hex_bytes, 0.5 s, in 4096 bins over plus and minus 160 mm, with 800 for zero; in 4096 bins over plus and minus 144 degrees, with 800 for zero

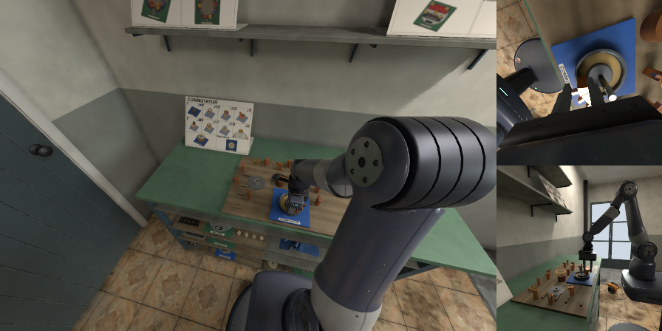R 175 608 353, 0 100 0, 23 0 97, 32. Base. Camera 690, 0 72 70, 100 0 0

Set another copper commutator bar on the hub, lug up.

7FE8077D480080080493B800800800
